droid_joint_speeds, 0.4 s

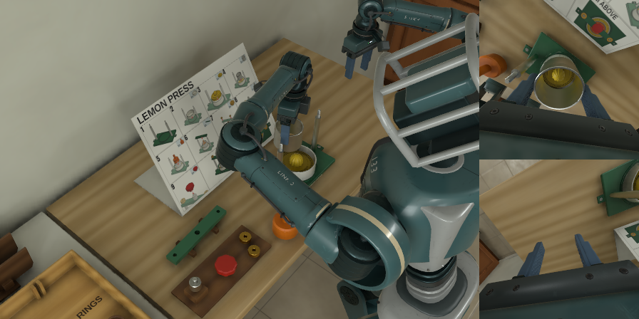R joints 120 71 -107 106 -77 98 -137, 412 -366 1063, 0 1 -100, 16 99 1, 55. L joints 102 1 -93 80 -78 89 -78, 429 -78 1021, 0 0 -100, 38 -92 0, 76. Torso joints 394. Base. Camera -165 810 2033, 45 -52 -73, -75 -66 1

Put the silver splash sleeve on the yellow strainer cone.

[-0.06, 0.18, -0.02, 0.02, -0.13, -0.03, -0.13, 0.50, -0.09, -0.08, -0.07, 0.11, -0.08, -0.12, 0.18, 0.40, 0.000, 0.000, 0.000, 0.000]
